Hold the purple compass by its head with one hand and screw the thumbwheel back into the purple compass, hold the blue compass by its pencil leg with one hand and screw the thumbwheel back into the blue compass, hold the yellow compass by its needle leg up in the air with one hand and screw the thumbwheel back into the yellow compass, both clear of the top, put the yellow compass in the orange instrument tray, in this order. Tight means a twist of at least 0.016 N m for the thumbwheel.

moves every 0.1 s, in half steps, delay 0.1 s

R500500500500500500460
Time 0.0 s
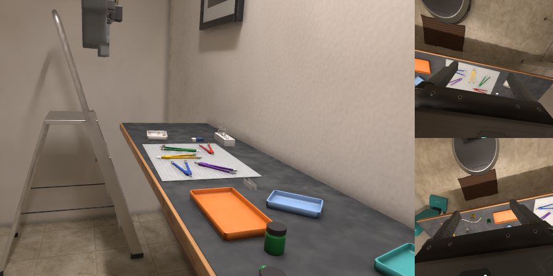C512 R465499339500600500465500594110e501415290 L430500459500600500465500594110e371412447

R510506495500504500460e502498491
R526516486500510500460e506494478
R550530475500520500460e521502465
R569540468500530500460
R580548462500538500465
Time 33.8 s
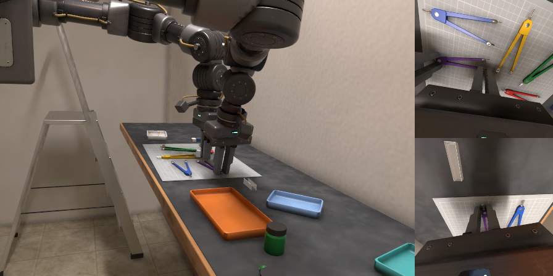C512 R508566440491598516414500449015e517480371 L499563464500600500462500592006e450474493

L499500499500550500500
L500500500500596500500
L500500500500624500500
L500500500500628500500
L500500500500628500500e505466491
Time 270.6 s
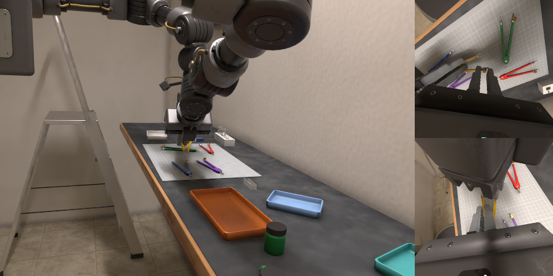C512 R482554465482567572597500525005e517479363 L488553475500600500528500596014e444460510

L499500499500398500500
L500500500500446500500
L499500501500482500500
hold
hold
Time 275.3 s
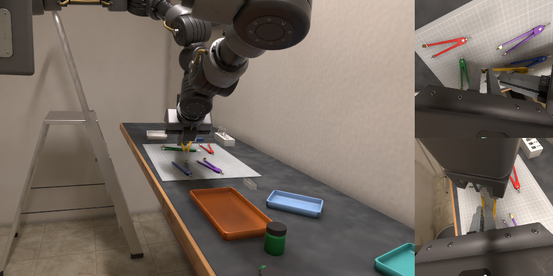C512 R482554465482567572597500525005e517479363 L488553475500600500484500401013e444453507

L499500499500372500500
L500500500500370500500e498528511
L499500501500370500500e499510504
L499500501500370500500e500500500
L499500499499372501500e500500500
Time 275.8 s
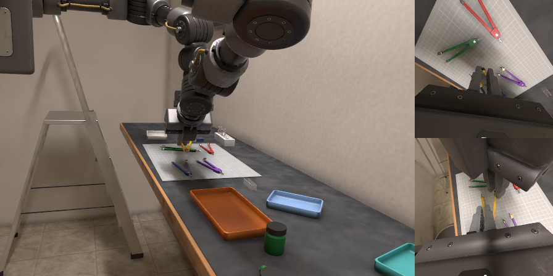C512 R482554465482567572597500525005e517479363 L488553475501600500582499442013e444460510

L500500497499370501500e501500496
L499500499499370501500e500502500
L500498500500372500500e500496500
L500500500500372500500e500502500
L499502499500370500500e500506500
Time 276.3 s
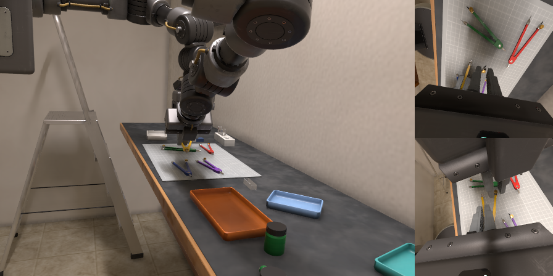C512 R482554465482567572597500525005e517479363 L488553475501600500587500548013e444459510

L500498500499370501500e500496500
L500500500499370501500e500502500
L500500500499372501500
L500500500500380500500e499508504
L499500501500420500500
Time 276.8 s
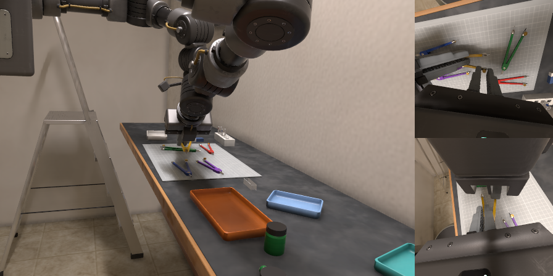C512 R482554465482567572597500524005e517480363 L488553475500600499495501600013e444461510

L500498500500466500500
hold
L500500500
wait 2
L500502500
hold
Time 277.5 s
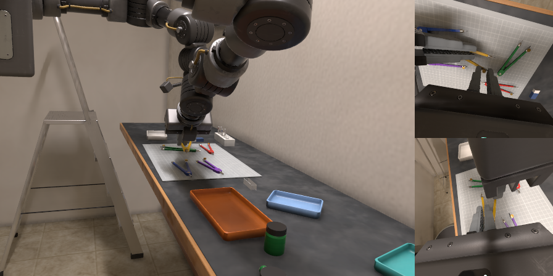C512 R482554465482567572597500525005e517480363 L488553475500600499470501595013e444461510

hold
hold
L499500499500500500486
hold
hold
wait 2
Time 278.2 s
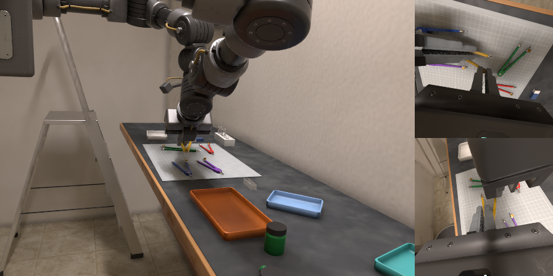C512 R482554465482567572597500524005e517480363 L488553475500600500470500595007e444461510

hold
L500500500500528500500e501486499
L500500500500574500500
L500500500500612500500
L500500500501628499500e504468487
L500498500501630499500
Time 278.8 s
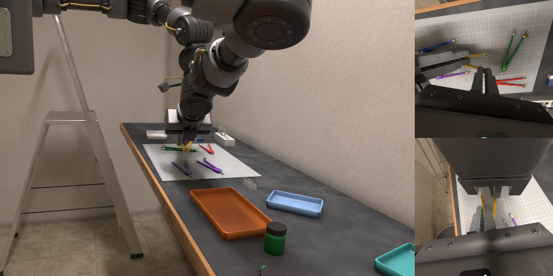C512 R482554465482567572597500524005e517479363 L488553475500600499513501599006e444458509

L500498500501630499500
L500500500500630500500e503466481
L500500500500630500500
L500500500501628499500
L500500500501628499500e501484490
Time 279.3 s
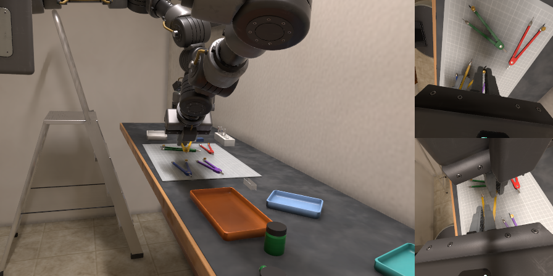C512 R482554465482567572597500524005e517480363 L488553475500600499595501531006e445450505

L500498500500630500500e500496497
L500500500500630500500e497502506
L500500500499628499500e500500500
L500500500499628499500e500498500
L500500500501628499500e499502504
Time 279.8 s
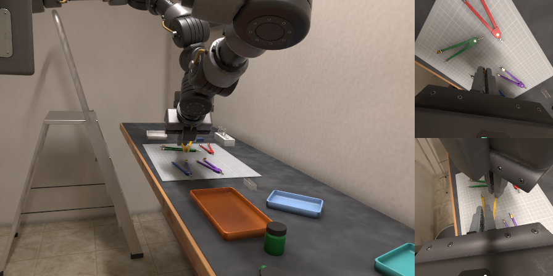C512 R482554465482567572597500524005e517479363 L488553475500600500569500428006e445448504

L500500500501628499500e499502504
L500500500500630500500e499498501
L500500500500630500500e499498501
L500500500500630500500e499498501
L500498500500630500500e500498500
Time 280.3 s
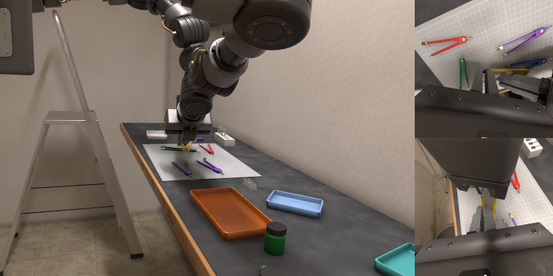C512 R482554465482567572597500524005e517479363 L488553475500600500466500406006e445448503

L500500500500604500500
L500500500499556499500
L500500500499518499500e499502504
L500498500500502500500
hold
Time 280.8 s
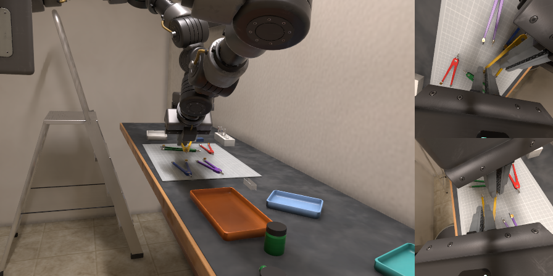C512 R482554465482567572597500524005e517479363 L488553475500600500414500450006e445447503

hold
L500500500500500500510
L500500500500500500507
hold
hold
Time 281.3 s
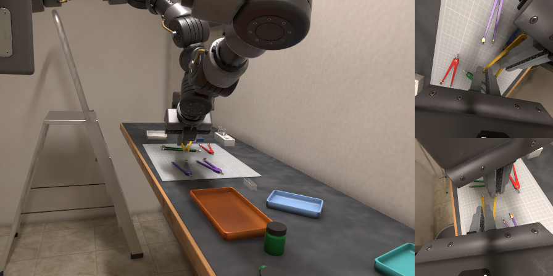C512 R482554465482567572597500525005e517479363 L488553475500600500413500450014e445447503

L500500500500492500500
L499500499500450500500
L500500500500404500500
L500500500500378500500
L500498500500372500500
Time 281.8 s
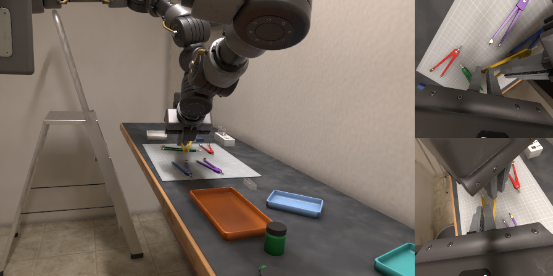C512 R482554465482567572597500525005e517479363 L488553475500600500442500418013e445450505

L499500501500372500500
L500500500500372500500
L500500500500370500500
L500498500500370500500e498522509
L499500499500370500500e500506500
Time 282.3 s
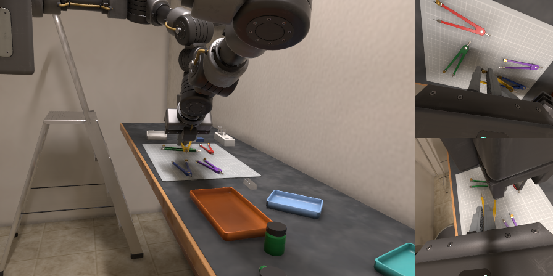C512 R482554465482567572597500525005e517479363 L488553475500600500549499413013e444459509

L499500499500372500500e500498500
L499498499499372501500e500500500
L500498500499370501500e500498500
L500498500500370500500e500502500
L499500499500372500500e500500500
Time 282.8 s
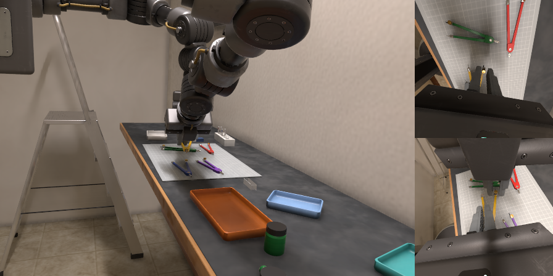C512 R482554465482567572597500525005e517479363 L488553475500600499600500506013e444459510

L500498500499370501500e500500500
L500500500499370501500e500502500
L500502500500370500500e501498496
L500500500500370500500e500502500
L500498500500370500500e500500500
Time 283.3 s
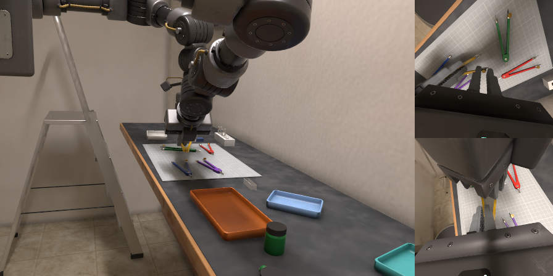C512 R482554465482567572597500524005e517480363 L488553475500600500538500592013e444460510

L497500500499380501500
L499500499499420501500e500504500
L500500500500466500500
hold
L497500500500500500500
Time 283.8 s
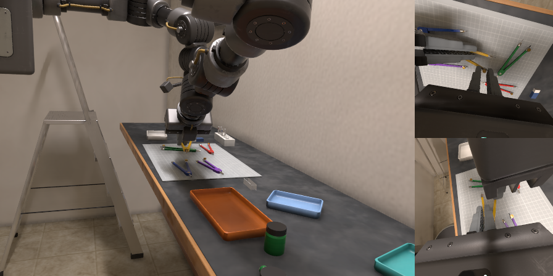C512 R482554465482567572597500525005e517479363 L488553475500600500470500596013e444460510

hold
L499500501500500500486
L500500500
hold
hold
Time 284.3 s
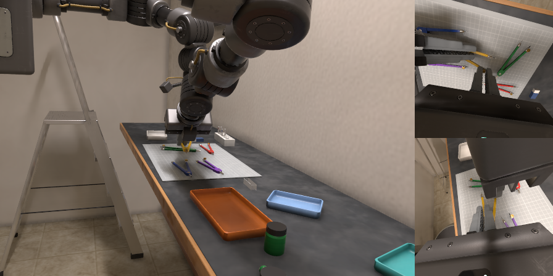C512 R482554465482567572597500525005e517479363 L488553475500600500470500596007e444460510

hold
hold
L500500500500526500500
L500500500500574500500
L500500500500612500500
L500500500500626500500
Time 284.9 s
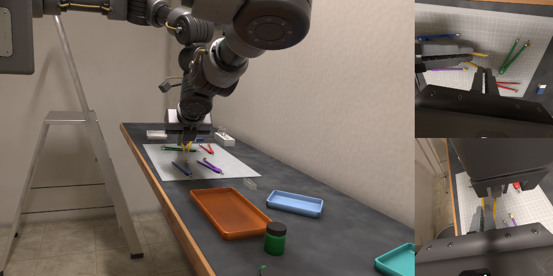C512 R482554465482567572597500524005e517479363 L488553475500600500492500600007e444459510

L500500500501630499500e503464484
L500500500501630499500
L500498500500630500500
L500498500500628500500e502466483
L500500500500630500500
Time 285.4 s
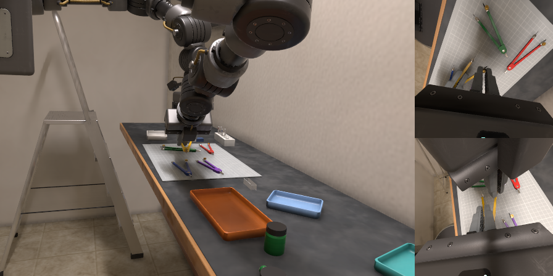C512 R482554465482567572597500524005e517480363 L488553475500600500586500552007e445452506

L500500500501630499500e501482490
L500500500501630499500e499496501
L500500500499628499500e500500500
L500500500500630500500e499498501
L500500500500630500500e500500500
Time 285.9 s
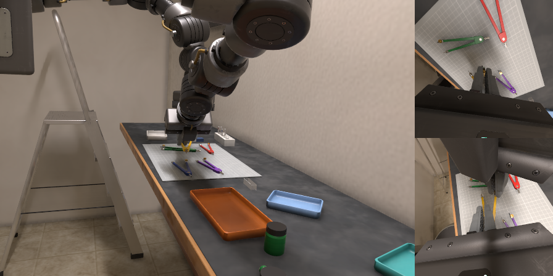C512 R482554465482567572597500524005e517479363 L488553475500600500584500445006e445448504

L501498499500630500500e500500500
L501500499499628499500e500498500
L500500500499628499500e500500500
L500500500500628497500e499502504
L500500500501630499500e499500501
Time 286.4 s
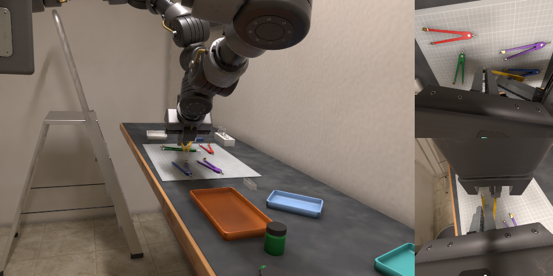C512 R482554465482567572597500524005e517479363 L488553475500600500487500401007e445447503

L500498500500630500500e499498501
L500500500500602500500
L500498500500554500500
L500500500500518500500
hold
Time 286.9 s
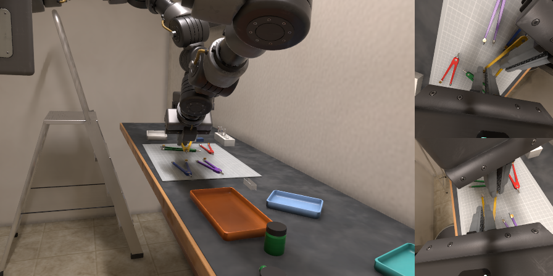C512 R482554465482567572597500524005e517480363 L488553475500600500414500449006e445447503

hold
L500500500500500500510
L500500500500500500507
hold
hold
L500500500500492500500
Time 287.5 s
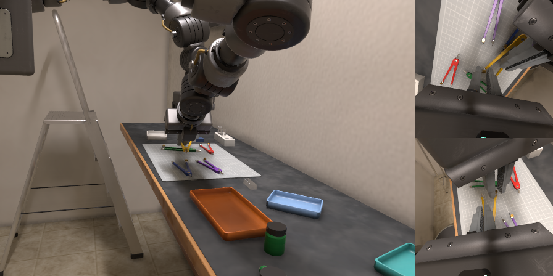C512 R481554465482567572597500525005e517480363 L488553475500600500413500450013e445447503

L500500500500450500500
L500498500500404500500
L499500501500378500500
L499500501500370500500
L499500499500370500500
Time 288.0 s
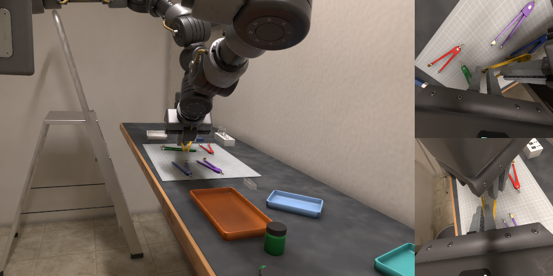C512 R482554465482567572597500525005e517480363 L488553475500600500452500413014e445451506

L500500500500370500500
L500500500500372500500e498526511
L500500500500372500500
L499500499500370500500e499512504
L499502499499370501500e500508497
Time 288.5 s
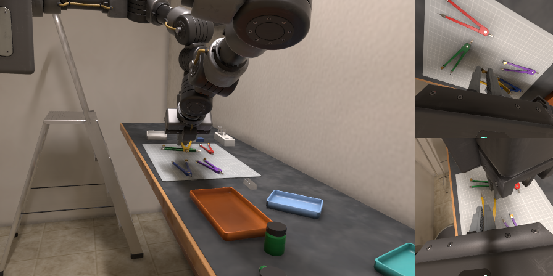C512 R482554465482567572597500525005e517479363 L488553475500600500558499418014e444459510

L500500500499370501500e500498500
L500498500500370500500e500500500
L500498500500370500500e500500500
L499500499500372500500e500500500
L500500500499370501500e500504500
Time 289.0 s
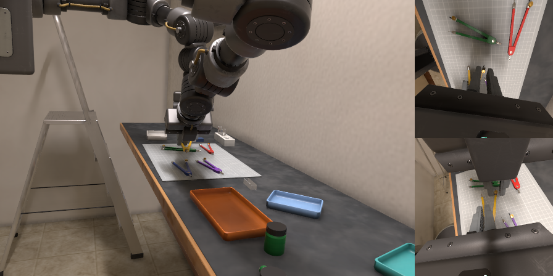C512 R482554465482567572597500525005e517479363 L488553475501600500599499517014e444460510

L499500499499370501500e500502500
L500498500499372501500e500500500
L499500499500370500500e500502500
L500500500500370500500
L500500500499378501500e500506503
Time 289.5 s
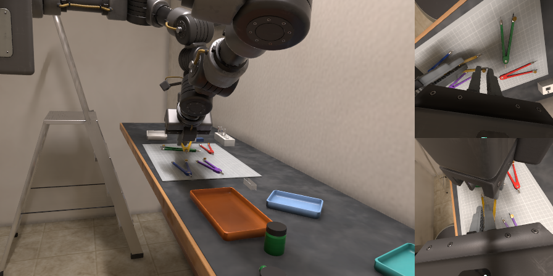C512 R482554465482567572597500525005e517480363 L488553475500600500528500596014e444460510

L499500501499420501500
L500500500500468500500
hold
hold
hold
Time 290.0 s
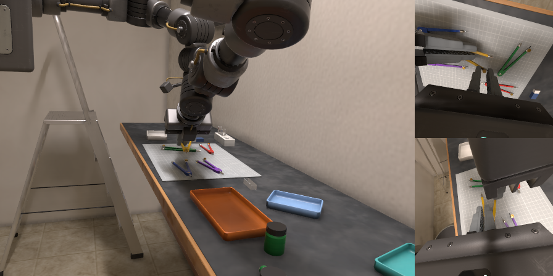C512 R482554465482567572597500525005e517479363 L488553475500600500470500596013e444461510

L500498500500500500486
hold
hold
hold
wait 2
L500500500500528500500
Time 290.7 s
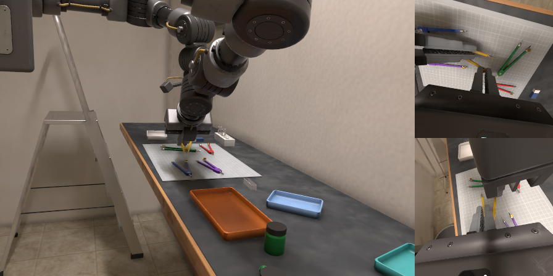C512 R482554465482567572597500524005e517479363 L488553475500600500470500596006e444461510

L500500500500574500500
L500500500500612500500
L499500499501626499500e504464487
L499500499501630499500
L499500499500630500500
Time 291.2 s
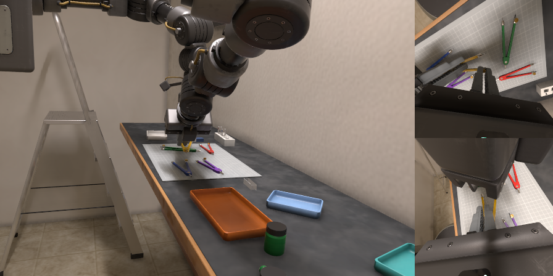C512 R482554465482567572597500524005e517479363 L488553475500600500545500589006e444457509

L500500500500630500500
L500500500500630500500e503466481
L500498500501628499500
L500498500501628499500e502478486
L499500499500630500500e500494497
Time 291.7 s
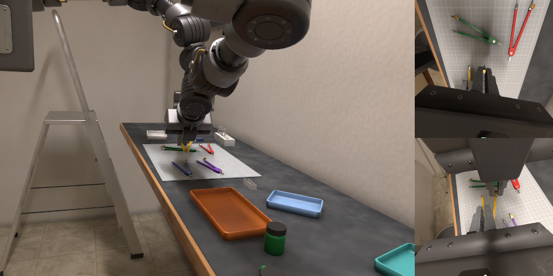C512 R482554465482567572597500524005e517479363 L488553475500600500600500498006e445449504

L500500500500628500500
L499500501499630499500e500498500
L500500500499630499500e497500506
L500500500499628499500e499504504
L500500500501630499500e500500500
